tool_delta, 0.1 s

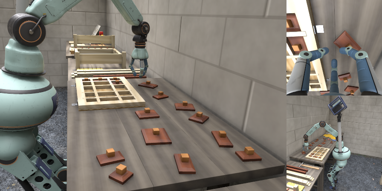R -7 316 1328, 1 100 0, 96 -1 -27, 34, tips 0 -25 146, 21 12 146, -22 13 146. Base. Camera 388, 1 32 95, 100 -4 0

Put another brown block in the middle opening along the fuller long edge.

R515529501500500517501t500500500i500500500m500500500 B500500500
